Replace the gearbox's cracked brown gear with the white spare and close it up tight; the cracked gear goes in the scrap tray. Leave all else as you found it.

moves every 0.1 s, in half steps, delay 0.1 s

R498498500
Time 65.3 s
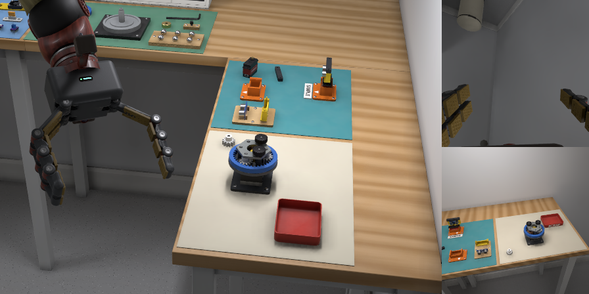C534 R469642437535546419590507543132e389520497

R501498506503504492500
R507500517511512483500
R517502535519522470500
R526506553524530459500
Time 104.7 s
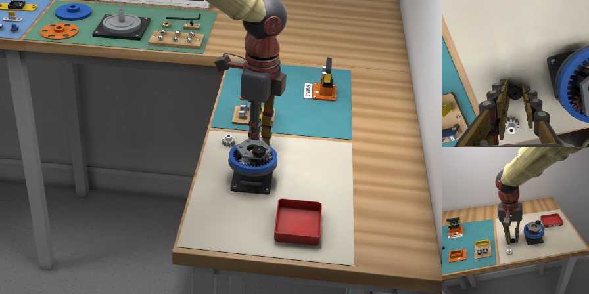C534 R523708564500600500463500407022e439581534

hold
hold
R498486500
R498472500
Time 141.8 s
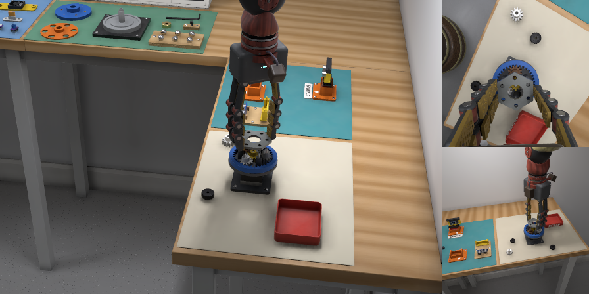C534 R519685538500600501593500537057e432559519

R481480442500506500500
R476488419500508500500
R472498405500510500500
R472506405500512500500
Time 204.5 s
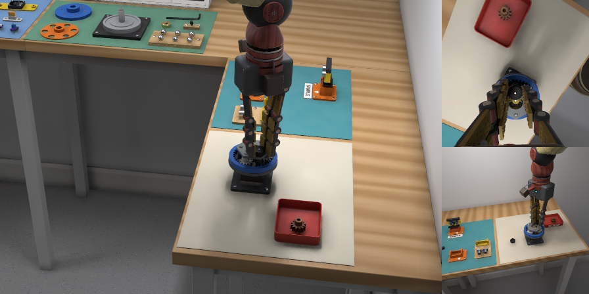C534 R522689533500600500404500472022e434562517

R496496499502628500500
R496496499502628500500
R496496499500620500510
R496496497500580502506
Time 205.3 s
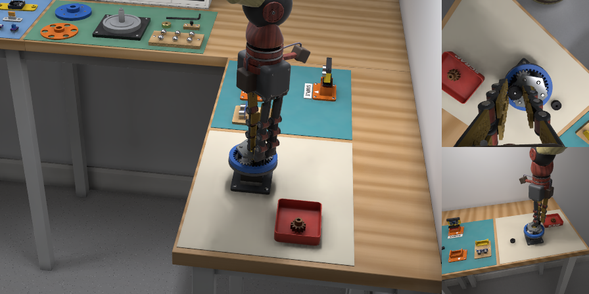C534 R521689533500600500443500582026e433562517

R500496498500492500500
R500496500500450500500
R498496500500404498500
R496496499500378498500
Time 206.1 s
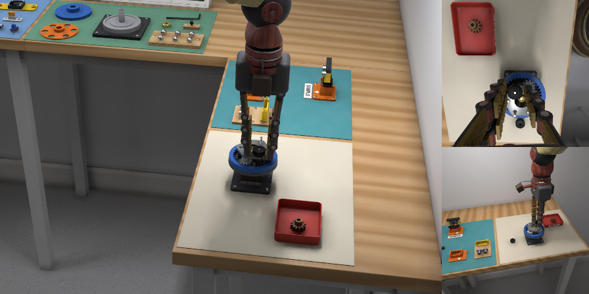C534 R521689533500600500400500498028e434562517

R496498497500372500500
R496496497500374500500
R496496499500374500500
R498496498500374498500
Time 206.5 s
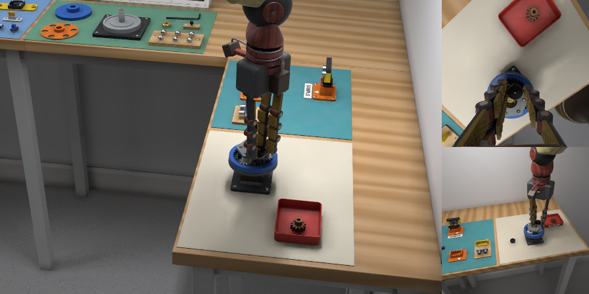C534 R521689533500600500438500421028e434562517

R498496498500372498500
R496496497500372500500
R496496499500374500500
R498496500500374500500
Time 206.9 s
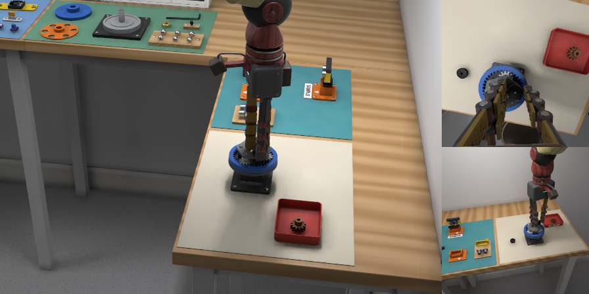C534 R522689533500600500522500402028e434562517

R498496498500374498500
R498496498500372498500
R496496497500372498500
R496496497500372500500
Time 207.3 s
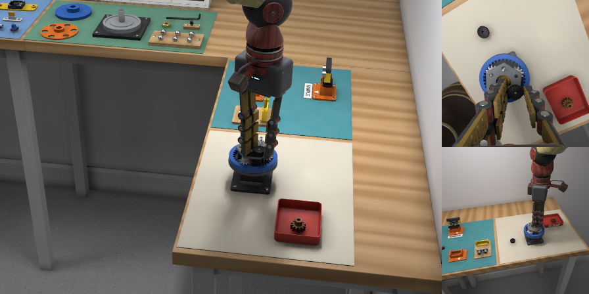C534 R522689533500600500589500455028e434562516

R496496497500380500487
R498496498500418498500
R498496500500458498500
hold
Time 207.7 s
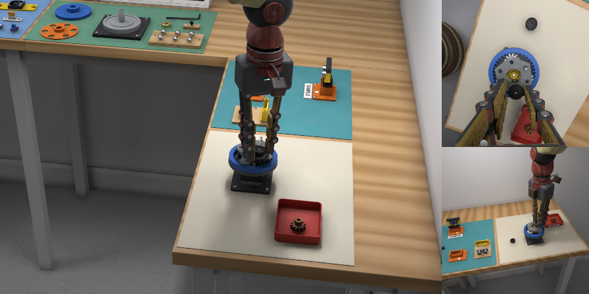C534 R522689533500600500595500531027e434562516

hold
R496496497500500500500
hold
hold
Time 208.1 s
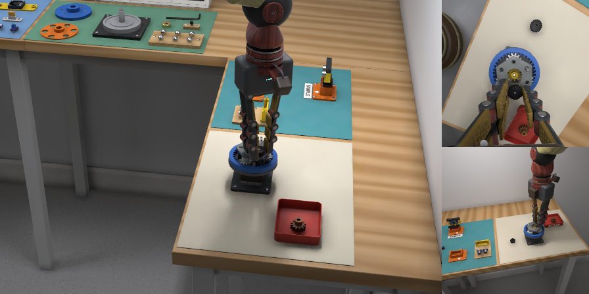C534 R522689533500600500593499537022e434561517

R496496497500500500504
hold
hold
R496496499500548502500
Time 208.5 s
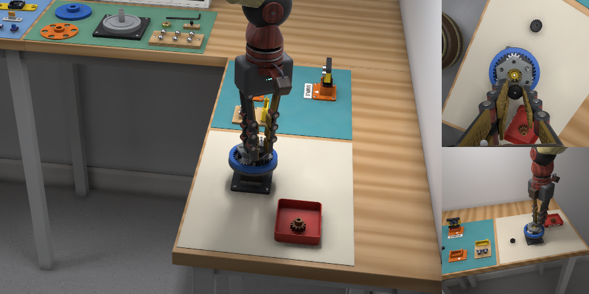C534 R522689533500600500593499537022e434561516

R496496499500596502500
R494496499500622502500
R494496499500624500500
R496496499502626502500
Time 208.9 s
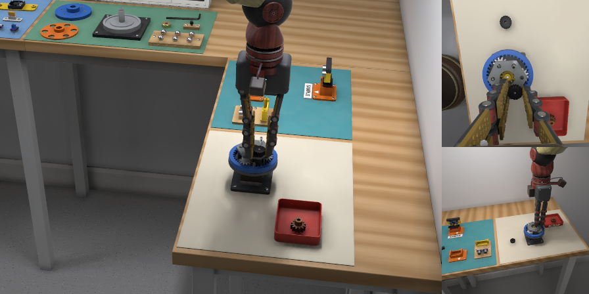C534 R522689533500600500597500475022e434561517

R496496499502626502500
R496496499502624500500
R496496499502624500500
R496496499502624500500
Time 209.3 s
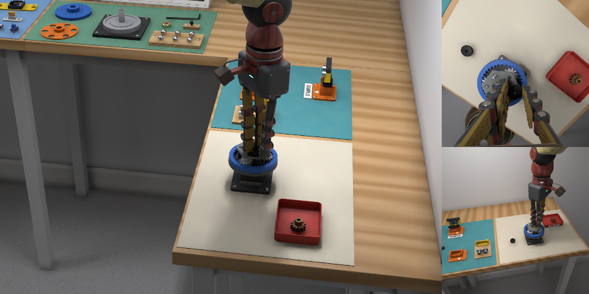C534 R522689533501600500543500410022e434561517

R496496499502624502500
R496496499502624502500
R496496499502626500500
R496496499502626500500
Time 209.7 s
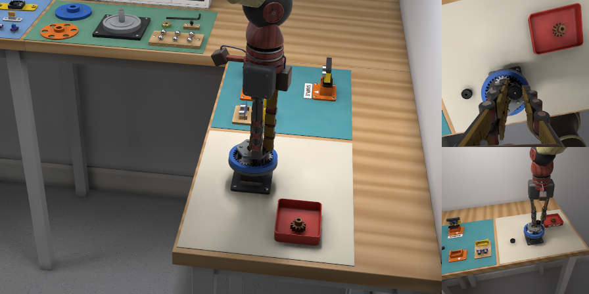C534 R522689533500600500459500409022e434561517

R496496499502624500500
R496496499502624500500
R496496499500626500500
R498496498500626500500
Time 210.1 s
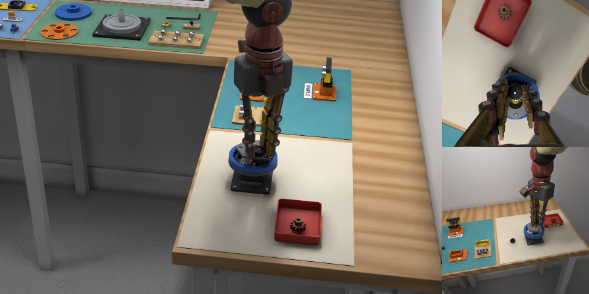C534 R521689533500600500404500472022e434561517

R496496497502626500500
R496496497502626500500
R496496497500618500500
R496496497500578500500
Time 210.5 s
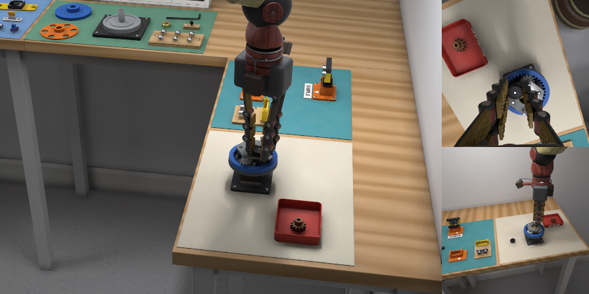C534 R522689533500600500417500555022e434561517

R496496497500534500500
R496496497
hold
hold
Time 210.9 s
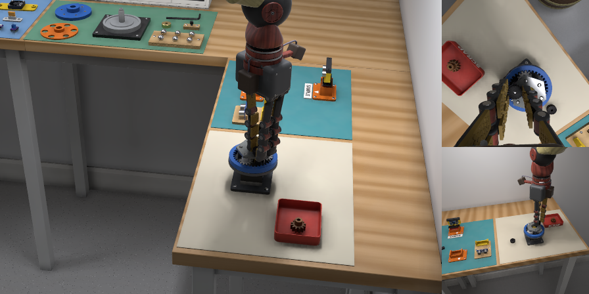C534 R522689534501600500432500574022e434561517

R496496497500500500510
R496496497500500502509
Re502526500
R496496497500500500500
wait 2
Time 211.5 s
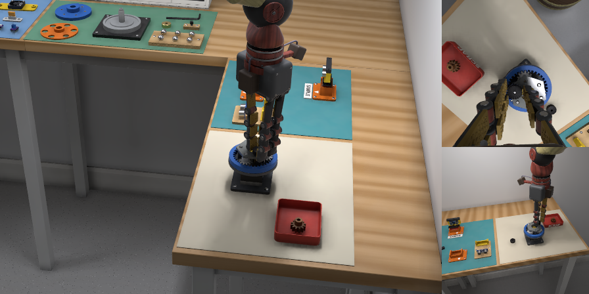C534 R522689534500600500432500574029e434562517

R499488496
R498478498
R498466502500496500500
R497462506500490500500
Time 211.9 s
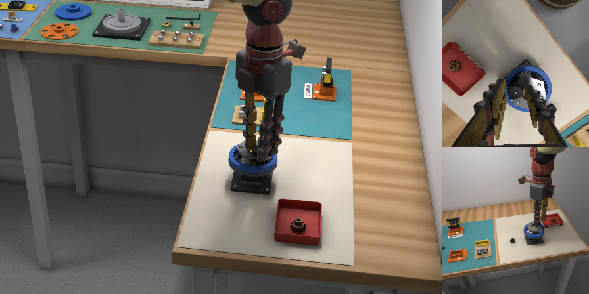C534 R522688533500600500432500574031e433561516

R497466518500474500505
R498476536500452500500
R501486559500426500500
R500494577500404500500
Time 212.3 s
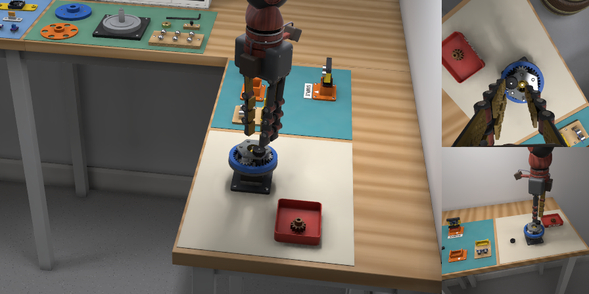C534 R522682537500600500420500560031e432558518

R499498587500388500500
R500496593500380498500
R499508583500378498500
R499530562502380500500
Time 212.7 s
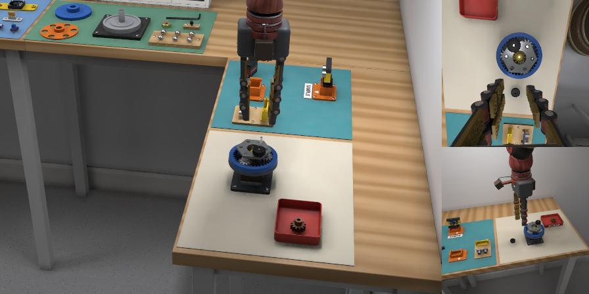C534 R522682554500600500400500491036e432562527

R499554536502388500500
R500566514502402500500
R498566502500418498500
R496556497500434498500
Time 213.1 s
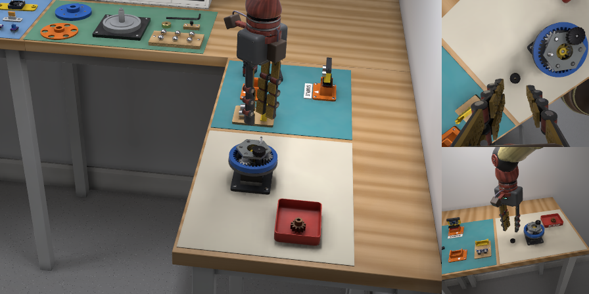C534 R523691564499600500436500423036e435570532

R496538497502452498500
R496522497502468498500
R498512498500482498500
R498502498500492498500
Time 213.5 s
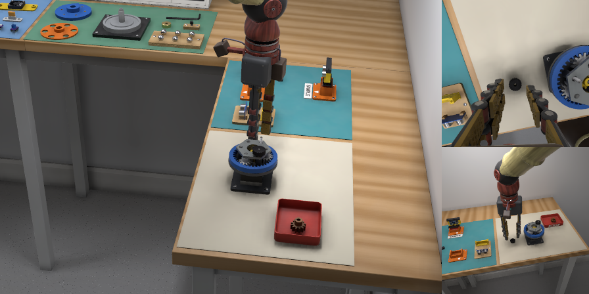C534 R522701564500600500468500405036e437575533

R498498498500498500500
hold
hold
hold
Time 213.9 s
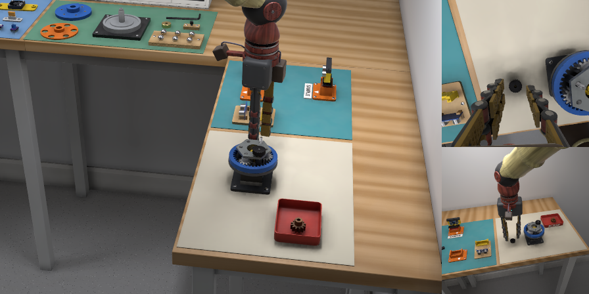C534 R523702564500600500472500404036e438576533

R496506497500500500497
R496516497
R496524497
R496522499
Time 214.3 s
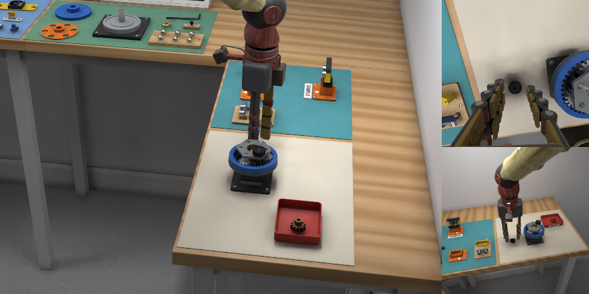C534 R523704564500600500472500404036e438577533

R496516499
R496508499500500498481
R498502498
R496500497
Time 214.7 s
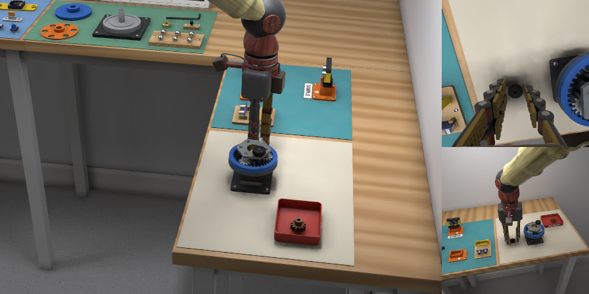C534 R522708564500600500472500404026e439580534

hold
hold
R496498497500500500492
Re504530503
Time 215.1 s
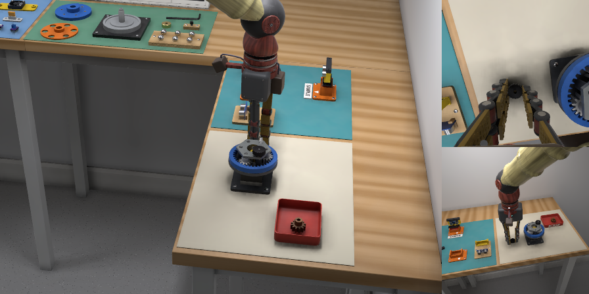C534 R523708564500600500472500404022e439580534

R496498497500500500504
hold
hold
hold
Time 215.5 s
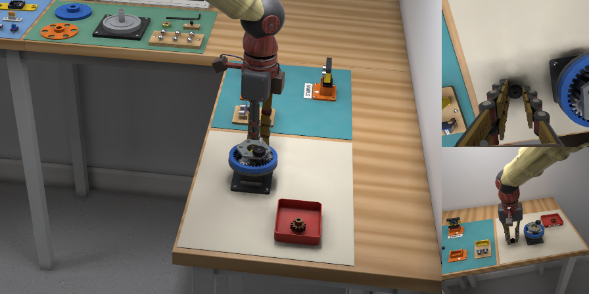C534 R523708564500600500472500404022e438581534

hold
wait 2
R496486497
R496472497500498500500
R498454500500492500500
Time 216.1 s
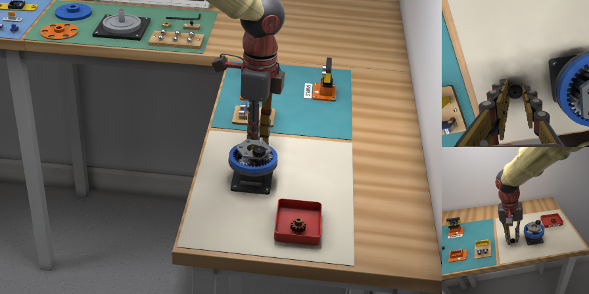C534 R522707564500600500472500404022e438580533

R498444500500482500500
R498440498500460500500
R498438498500436500500
R497434495500412500500
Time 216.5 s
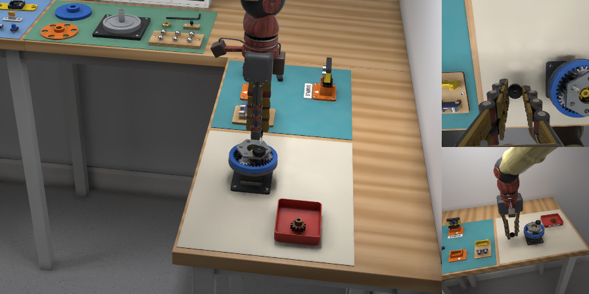C534 R522697564500600500491500400022e436574533

R499426494500396500500
R499434482500388500500
R499450467500384500500
R498474449500384500500
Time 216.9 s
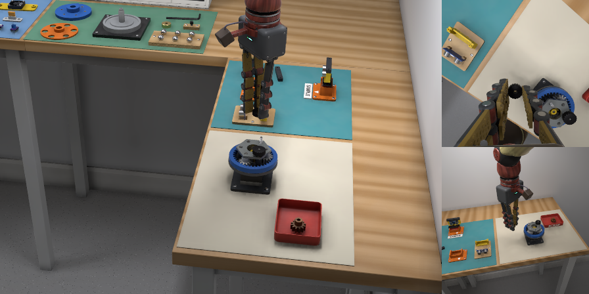C534 R522684561500600500559500420022e433566531

R499488439498386500500
R500496437498394500500
R500496445500406500500
R499498455500422500500
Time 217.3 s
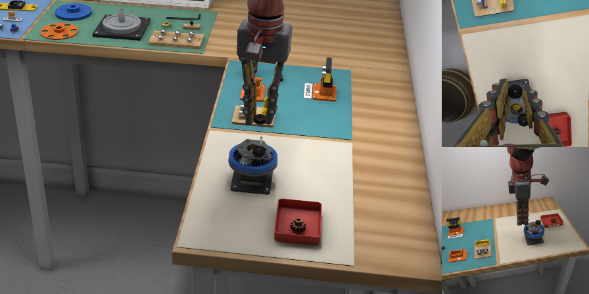C534 R523683550500600500599500483022e433562525

R497500465500438498500
R498504475498458498500
R498504486498476498500
R497504493500490500500
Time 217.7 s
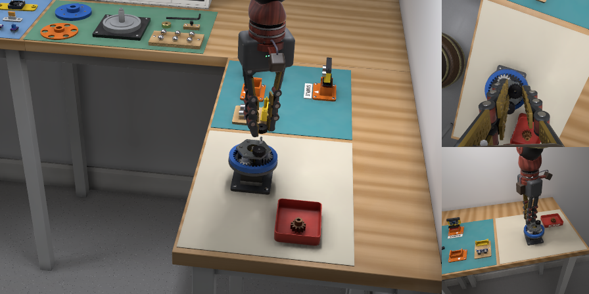C534 R523684544500600500598500522022e433561522

R496500497500496500500
hold
hold
R498500498
R498506498
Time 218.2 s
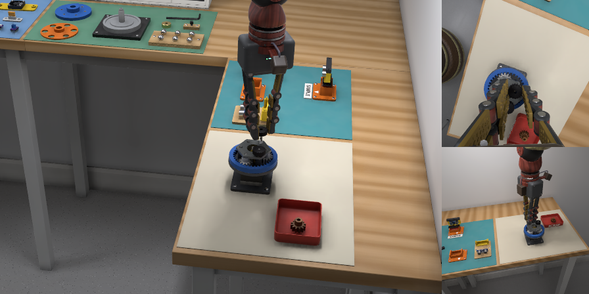C534 R523684544500600500597500525022e433562522

R498512498
R498512498
R496510497
R496506497
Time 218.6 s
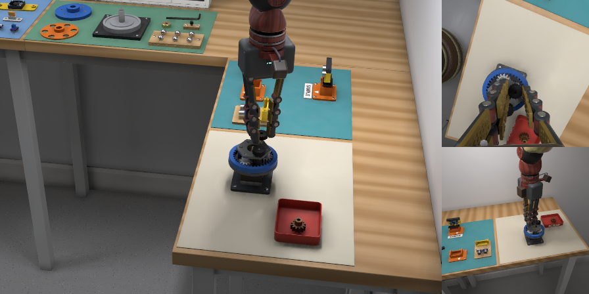C534 R523687543500600500597500525022e434563522

R496502499
hold
hold
R496500499500550500500
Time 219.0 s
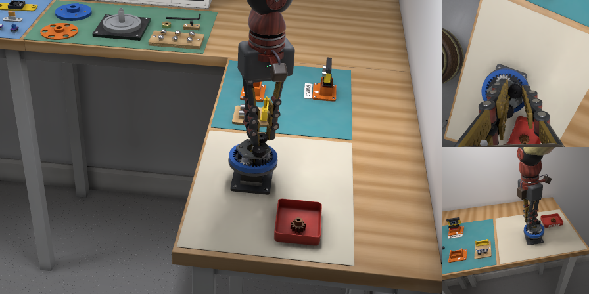C534 R523688543500600500597500525022e434564522

R496500499502600500500
R496500499502626500500
R496500499502628500500
R496500499500630502500
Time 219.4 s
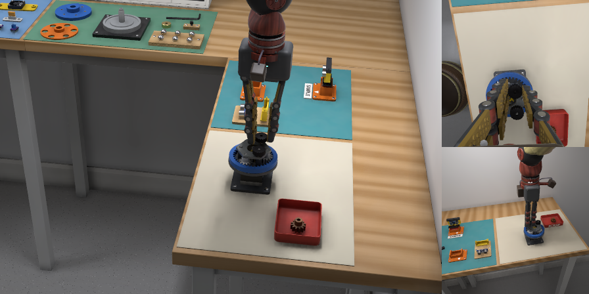C534 R523688543500600500596500472022e434564522

R498500500502630502500
R498500500502630500500
R498500500502630500500
R498500500502630500500
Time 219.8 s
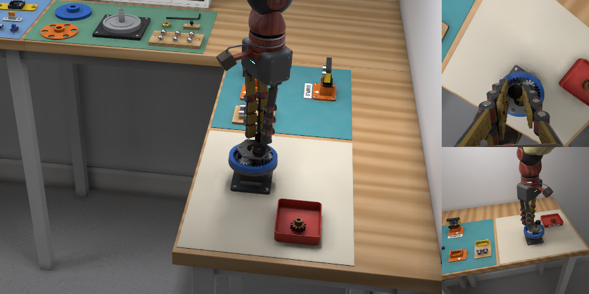C534 R523688543500600500538500407022e435564522

R498500500502630500500
R498500498500630500500
R498500498500630500500
R498500498500630500500
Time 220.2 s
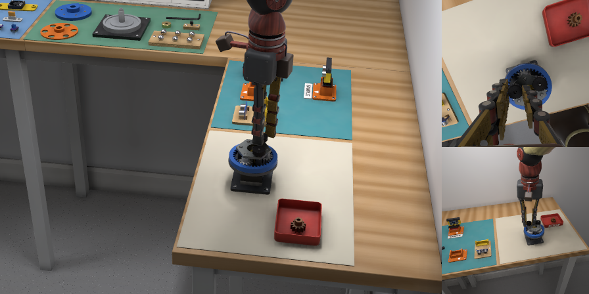C534 R523688544500600500451500413022e435564522

R498500498502630500500
R498500498500630500500
R496500497500630500500
R496500497500630500500
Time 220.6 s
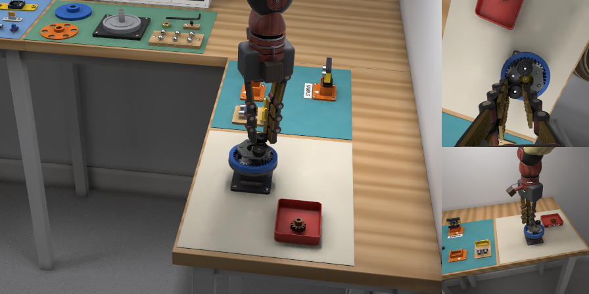C534 R523688544500600500401500484022e435564522

R496500497500622500510
R496500497500580500506
R496500497500534500500
hold
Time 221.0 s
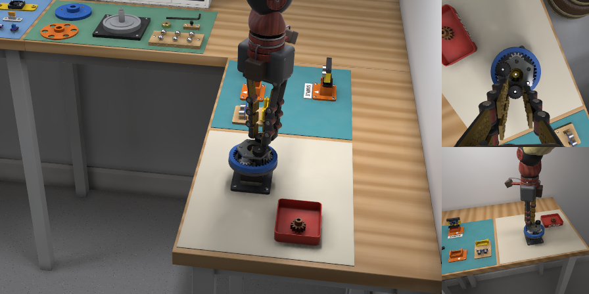C534 R523688544500600500418500557022e435564522

hold
hold
R496494499500492500500
R496494497500452500500
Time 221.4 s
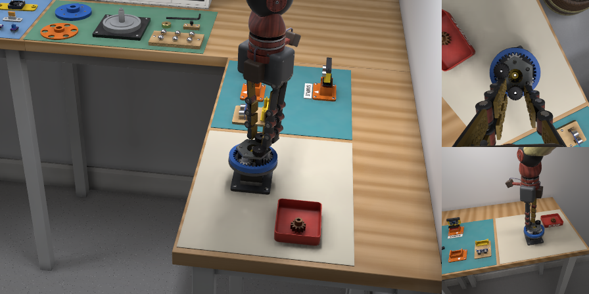C534 R523689544500600500420500560028e435564522

R498496498500406498500
R498496498500380498500
R496496499500374500500
R496494499500372500500
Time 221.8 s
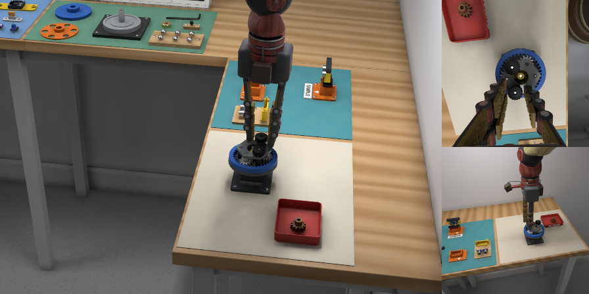C534 R523689544500600500401500511028e435564522

R498496498500372500500
R498496498500374498500
R498496498500374498500
R496496497500374500500
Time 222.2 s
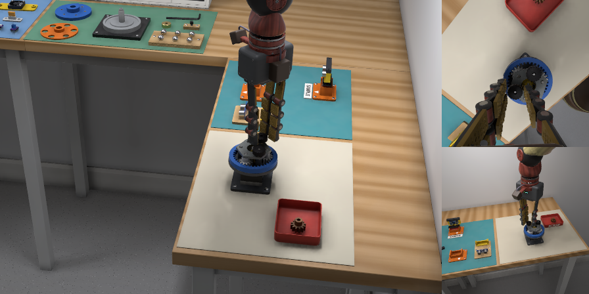C534 R523689544500600500429500430028e435564522

R496496497500372500500
R496496497500372500500
R498496498500374498500
R498496498500374498500
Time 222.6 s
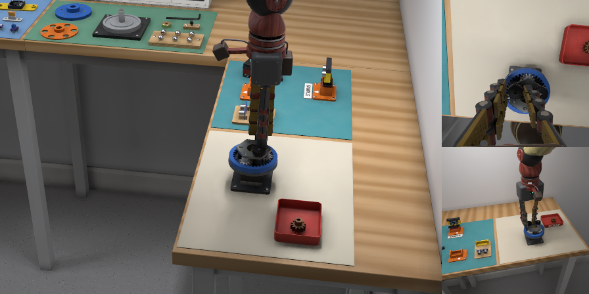C534 R523688544500600500510500400028e435564522

R496496499500374498500
R496494499500374500500
R496496497498374500500
R498496498500372498500
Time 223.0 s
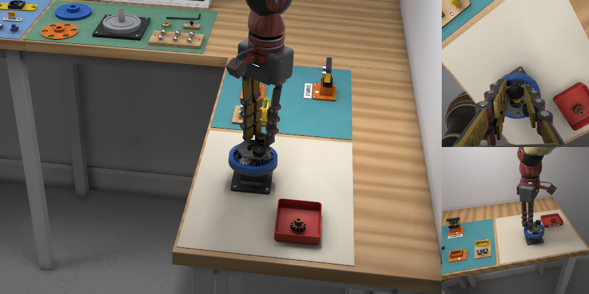C534 R523688544500600501583500444028e435563522

R498496498500380498487
R498494498500416498500
R498496500500458500500
R496496499500486500500
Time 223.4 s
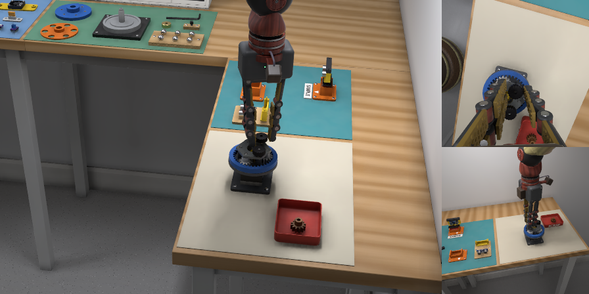C534 R523688543500600500598500519028e435563522

hold
hold
hold
hold
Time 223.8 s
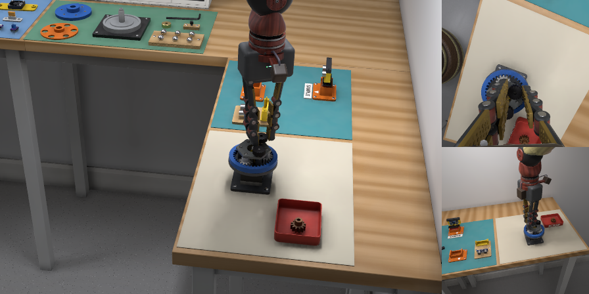C534 R523688544500600500597500525022e435563522

R496496497500550500500
R496496497500600500504
R496496497500628500500
R496496497502630502500
